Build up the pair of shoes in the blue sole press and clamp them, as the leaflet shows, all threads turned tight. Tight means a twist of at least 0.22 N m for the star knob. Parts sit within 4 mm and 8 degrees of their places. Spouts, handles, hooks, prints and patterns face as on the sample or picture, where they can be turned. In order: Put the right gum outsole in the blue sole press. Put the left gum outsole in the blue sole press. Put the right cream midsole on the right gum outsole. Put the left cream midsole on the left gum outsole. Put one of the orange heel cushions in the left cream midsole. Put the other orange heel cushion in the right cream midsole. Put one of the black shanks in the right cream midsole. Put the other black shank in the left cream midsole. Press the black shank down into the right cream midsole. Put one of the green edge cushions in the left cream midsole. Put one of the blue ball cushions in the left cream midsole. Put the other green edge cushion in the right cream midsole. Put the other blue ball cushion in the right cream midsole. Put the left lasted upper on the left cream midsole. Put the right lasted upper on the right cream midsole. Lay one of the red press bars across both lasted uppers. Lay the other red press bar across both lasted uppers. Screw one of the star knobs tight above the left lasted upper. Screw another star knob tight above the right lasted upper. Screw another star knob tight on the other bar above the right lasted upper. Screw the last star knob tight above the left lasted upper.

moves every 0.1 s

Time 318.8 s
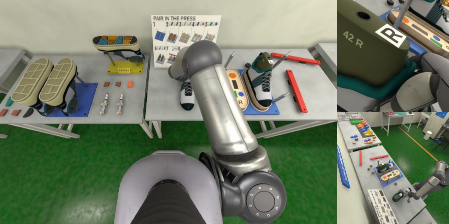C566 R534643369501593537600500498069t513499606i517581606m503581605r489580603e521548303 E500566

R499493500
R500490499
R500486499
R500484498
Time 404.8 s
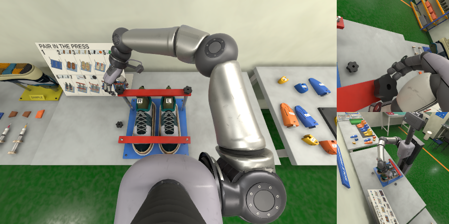C566 R447603323500600500418500443050t513507605i519571606m505570605r491534556e528545304 E500566

Rt500502500i500497500m500496500
Rt500503500m500495500
Ri500496500m500495500
Rt500503500i500495500m500495500
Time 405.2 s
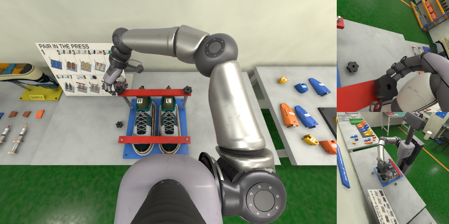C566 R447603323500600500418500443044t513510605i519567606m505565606r491534556e528545304 E500566

Rt500503500m500495500
Rt500504500i500495500m500495500
Rt500504500i500494500m500500499
Rt500505499i500494499m500500499
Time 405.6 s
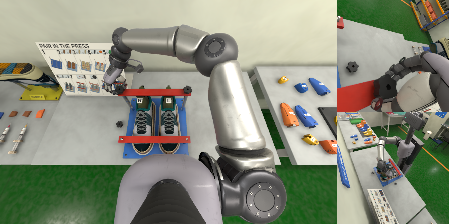C566 R447603323500600500418500443036t513514605i520561606m505563605r491534556e528545304 E500566

Rt499505500i500493500
Rt499505500i500499500
Rt500501500i500498499
Rt501514496i499491497m500493498r500500499
Rt503527491i498483495m499486496r500500497
